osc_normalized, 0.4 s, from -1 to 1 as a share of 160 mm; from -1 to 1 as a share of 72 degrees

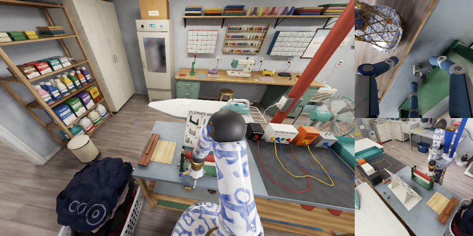R 376 107 849, 0 0 -100, 100 -1 0, 75, tips 0 -46 147, 40 23 147, -40 23 147. Base. Camera 25 163 1625, 77 11 -63, 14 -99 0

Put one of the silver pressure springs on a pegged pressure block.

[0.001, 0.000, -0.003, 0.000, 0.000, 0.000, 0.06, 0.000, 0.000, 0.000, -0.037, -0.028, 0.015, 0.039, -0.021, 0.016, 0.000, 0.000, 0.000]
